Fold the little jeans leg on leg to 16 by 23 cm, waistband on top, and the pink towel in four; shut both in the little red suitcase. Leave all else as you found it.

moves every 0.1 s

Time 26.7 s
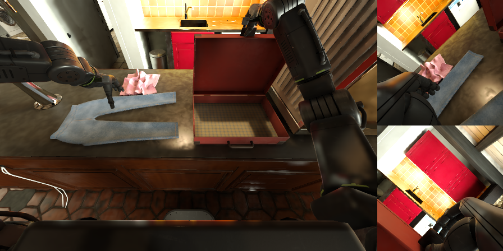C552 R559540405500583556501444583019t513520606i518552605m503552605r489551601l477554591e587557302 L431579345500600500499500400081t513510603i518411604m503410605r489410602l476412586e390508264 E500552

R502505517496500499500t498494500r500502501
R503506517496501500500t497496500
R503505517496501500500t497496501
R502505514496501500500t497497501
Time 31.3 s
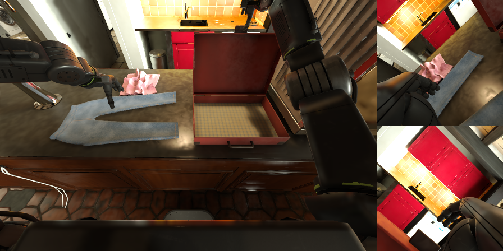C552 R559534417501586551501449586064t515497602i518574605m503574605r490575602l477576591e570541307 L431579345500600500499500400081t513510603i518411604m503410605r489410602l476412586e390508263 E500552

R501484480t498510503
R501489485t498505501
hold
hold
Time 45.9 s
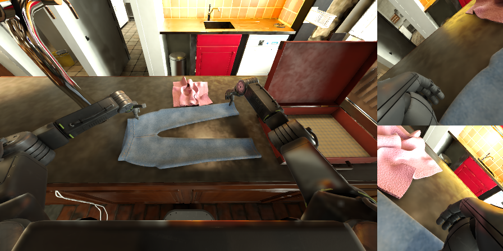C552 R562629395500600500488500599044t513511604i518568605m503568605r490568602l477570592e578582298 L429629368500600500526500403044t513489605i518432606m503433605r490432602l477431592e393575282 E500552

R500513498 L500513499e504503503
R500513498 L500512500
R500511498 L500511500
R501509498 L500509499
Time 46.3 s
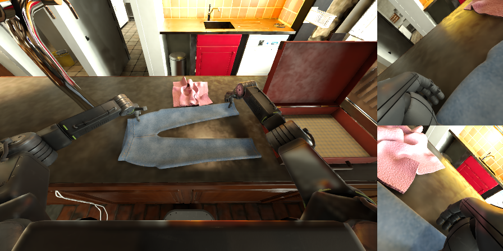C552 R562633395500600500488500599044t513511604i518568605m503568605r490568602l477570592e577583298 L429633368500600500526500403044t513489605i518432606m503433605r490432602l477431592e394576283 E500552

R500507498 L500507498
R500505498 L500505498
R500505498 L500505499
R500506499 L500506500
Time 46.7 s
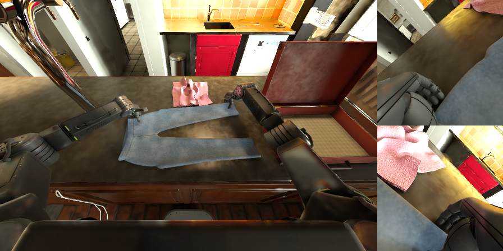C552 R562635396500600500488500599043t513512604i518568605m503568605r490568602l477570592e576583299 L429634369500600500526500403043t513488604i518432606m503433605r490432602l477431592e394577284 E500552

Rt500499501 L500506500t500502500
Rt500499501
Lt499502500
hold
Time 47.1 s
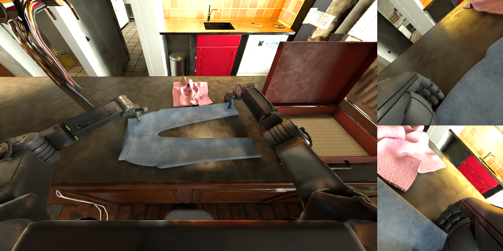C552 R561635396500600500488500599043t512512604i518568605m503568605r490568602l477570592e575583300 L429635370501600499526499403043t513488604i518432606m503433605r490432602l477431592e394577285 E500552

Lt499503501
hold
Rt500504500i500495500m500495500r500495500l500495500 Lt500496501i500505500m500505500r500505500l500504500
R501504499 L500504499t500496500
Ri500495500m500495500r500495500l500495500 Lt500496500i500505500m500505500r500505500l500504500
Rt501504500i500495500m500495500r500495500l500495500 L500504500501500501500t500496500i500506500m500505500r500505500l500504500
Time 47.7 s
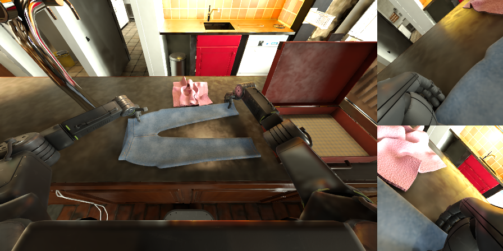C552 R561634396500600499488501599038t512513604i518563605m503563605r490564602l477565592e575583300 L429634370501600499526499403037t513487604i518437606m503437605r490436602l477435592e394577285 E500552

Rt500504500i500495500m500495500r500495500l500495500 Lt500496500i500506500m500505500r500505500l500504500
Rt500505500m500495500r500495500l500495500 Lt500495500i500506500m500505500r500505500l500504500
Ri500496500m500495500r500495500l500495500 Li500506500m500505500r500505500l500505500
Ri500496500m500495500r500495500l500495500 Li500506500m500505500r500505500l500505500
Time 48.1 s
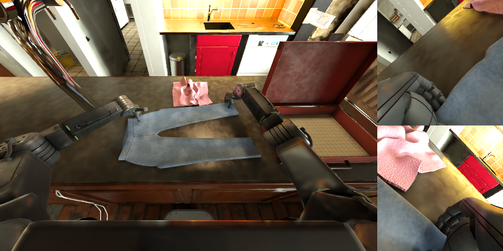C552 R561634396500600500488500599032t512513604i518558605m503557605r490558602l477559592e575583300 L429634369500600500526499403031t513487605i518443606m503443605r490442602l477439592e394577285 E500552

Rt500506500i500496500m500495500r500495500l500495500 Lt500494500i500506500m500505500r500505500l500505500
Ri500496500m500495500r500495500l500495500 L500504500i500507500m500505500r500505500l500505500
Rt500507500i500496500m500495500r500495500l500495500 Lt500493500i500507500m500505500r500505500l500505500
Rt500502500i500495500m500495500r500494500l500495500 Lt500498500i500507500m500505500r500505500l500505500
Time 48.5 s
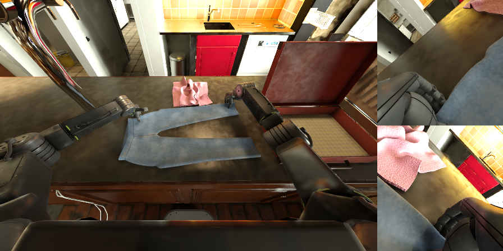C552 R561634396500600500488500599026t512514605i518553605m503551605r490552602l477553592e575583300 L429634370500600500526500403024t513486605i518451606m503449605r490448602l477446592e394577285 E500552

Ri500495500m500495500r500494500l500495500 Li500507499m500505500r500505500l500505500
Ri500495500m500494500r500494500l500494500 Li500508499m500505500r500505500l500505500
Ri500495500m500494500r500494500l500494500 Li500507498m500505500r500506500l500505500
Ri500495500m500494500r500494500l500494500 Lm500505500r500506500l500506500
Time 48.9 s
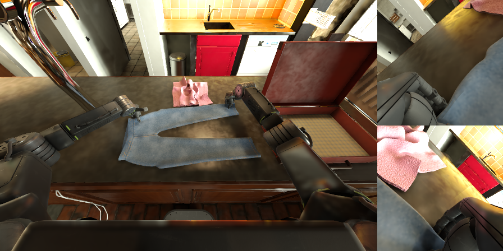C552 R561634396500600500488500599022t512513605i518548605m503546606r490546603l477547592e575583300 L429634369500600500526500403019t512487605i518457606m503455605r490454602l477451592e394577284 E500552

Ri500495500m500494500r500494500l500494500 Li500503499m500505500r500506500l500506500
Ri500494500m500495500 Lm500505500r500505500l500506500
Ri500494499r500497499 Lt501477496i499507497m500504498
Rt500507500i500497499 Lt504461487i497515492m501507495l501503500
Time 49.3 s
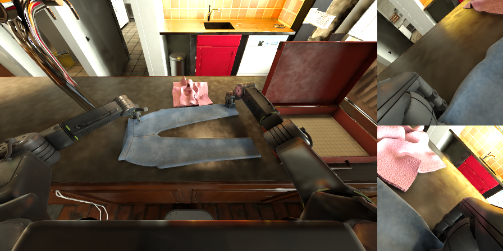C552 R561634396500600500488500599015t512513605i518542605m503539606r489539603l477540592e575583300 L429634369500600500526500403011t512486605i518463604m503461605r489461603l476459592e394577284 E500552

Rt502524495i499491496m501494497 Lt506450475i496521486m501511492
Rt504540486i498484492m502491494 Lt506458476i496519487
Rt506547476i497479487m502488492
Lt506459477m501510495
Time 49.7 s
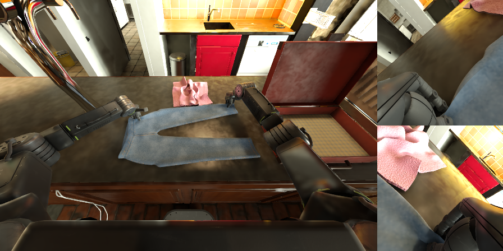C552 R561635396500600500488500599001t513523604i517537604m503537605r489538602l477540592e575583300 L430634369500600500526500403000t513476604i517464603m504463603r489461603l477460592e394577284 E500552

Rt506541477i497480487m502489493 Lt506458477m501511495
Rt506542476 Lt506458476m501511494
Ri497479486
Rt506542476
hold
R501502499 L500502500
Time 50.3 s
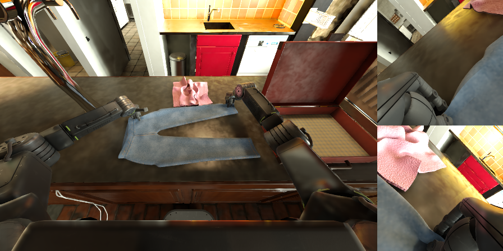C552 R561635396500600500488500599001t513524604i517537604m503538605r489538602l477540592e575583300 L430634369500600500526500403000t513476604i518463604m504463604r489461603l477460592e394577284 E500552

R501497499 L500498499
R501490499 L500493499
R500482498 L500488498500501500500
R501475495 L500483496500502500500
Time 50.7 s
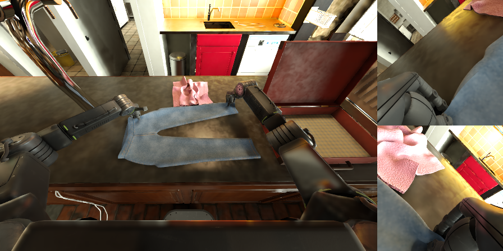C552 R561631395500600500488500599001t513524604i517537604m503538606r489538602l477540592e577583298 L430632368500600500525500403000t513475604i518463604m504463604r489461603l477460592e394576282 E500552

R501471491m502488492e515493497 L500479494t506458476
R502469488 L500477492500502500500
R502468485 L501477490500503500500
R503467482 L501477487500503500500
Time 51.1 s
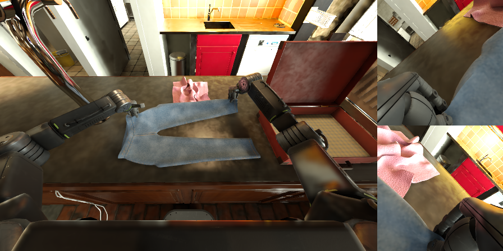C552 R562621392500600500488500599001t513525604i517538604m503538605r489538602l477540592e584581296 L430625366500600500523500403000t513474604i518462604m504462605r489461603l477460592e391573281 E500552

R503467478 L502477485500503500500
R504467474 L502477482500503500500
R504469470 L503478479500503500500t506459475
R504471468 L503480477500503500500
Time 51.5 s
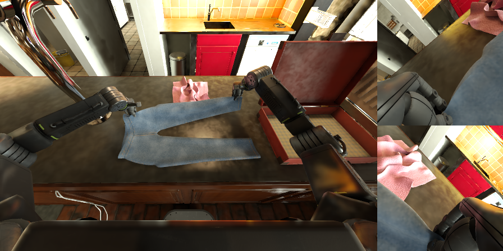C552 R563610383500600501488499599001t513525604i517538604m503538605r489538602l477540592e592581292 L431617360500600500519500402000t513474604i518462604m504462605r489461603l477460592e387570278 E500552

R504474465e529488484 L504482475500503500500e489489489
R505477463e533481482 L504484474499503500500
R506480460e536475479 L503486472499503500500
R506484459e534476477 L504488471499503500500
